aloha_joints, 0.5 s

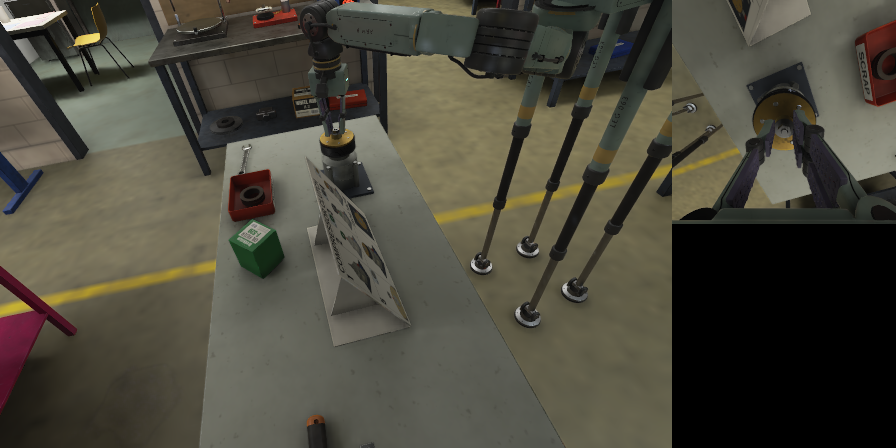R joints -33 110 88 92 70 91 -117, 738 -142 188, 0 0 -100, 84 -54 0, 23. Torso joints 619. Base. Camera 984 651 638, -18 -70 -69, -93 35 -11
[-0.570, 1.919, 1.544, 1.610, 1.223, 1.585, -2.047, 0.19, 0.619, 0.000, 0.000, 0.000]

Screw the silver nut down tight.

[-0.576, 1.934, 1.553, 1.621, 1.212, 1.571, -2.786, 0.19, 0.618, 0.000, 0.000, 0.000]
